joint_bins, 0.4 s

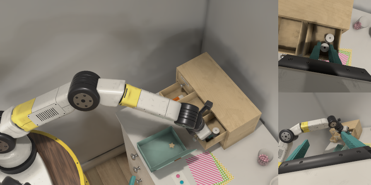R joints 67 6 9 113 65 96 71, 451 -337 1242, 62 77 -18, 69 -64 -34, 110. L joints -22 59 11 60 140 -49 50, 793 -149 945, 42 1 -91, 3 -100 0, 27. Camera 304 -673 2350, 20 49 -85, 89 -46 -5

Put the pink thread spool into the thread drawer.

128 128 128 128 128 128 128 255 128 129 128 128 128 128 128 97
